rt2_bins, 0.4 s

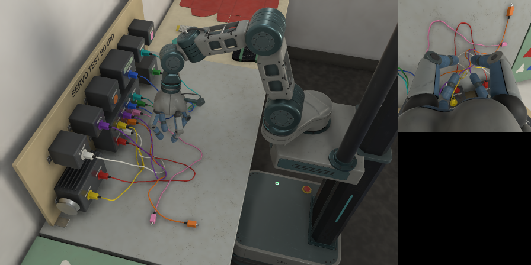R 507 225 979, 0 27 -96, 71 68 19, 43, tips 0 -31 157, 31 0 158, 0 31 158, -31 0 157. Base. Camera 223 992 1932, 15 -63 -76, -97 -24 1

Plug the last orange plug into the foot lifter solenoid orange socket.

0 98 198 109 130 129 226 186 128 128 128 128 128 128 128 128 128 128 128 128 128 128 128
